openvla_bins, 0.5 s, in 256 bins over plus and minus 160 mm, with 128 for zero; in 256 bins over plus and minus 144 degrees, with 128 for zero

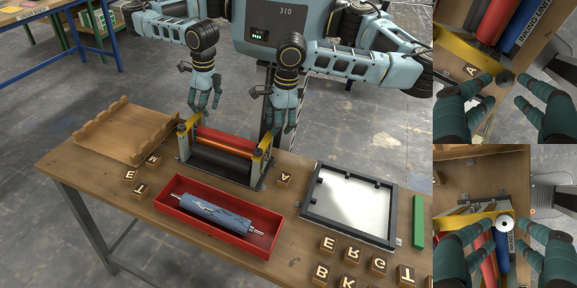R -33 -113 877, 1 74 68, 53 -58 62, 33, tips 18 -24 131, 19 25 131, -19 22 131, -19 -22 131. L 174 -53 809, 1 74 68, -10 -67 73, 33, tips 19 25 131, 19 -24 131, -19 -22 130, -19 22 131. Base. Camera 1469, -1 -74 -67

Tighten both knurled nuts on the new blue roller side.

126 118 139 127 89 92 74 128 128 128 128 128 128 128 128 128 128 128 128 117 121 136 127 89 92 73 128 128 128 128 128 128 128 127 128 128 129 128 128 128 128
